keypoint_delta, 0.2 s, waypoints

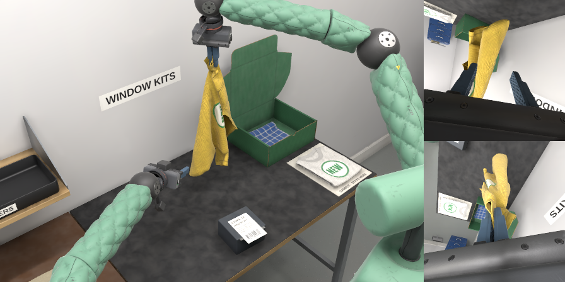R -4 671 1326, 4 99 13, -96 0 26, 3. L -129 959 1160, 35 38 86, -92 -1 38, 59. Base. Camera 1223, -1 59 81, 100 2 0

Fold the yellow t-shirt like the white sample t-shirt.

R499500500498500502506500499 L500500500500500500500500500 B500500500
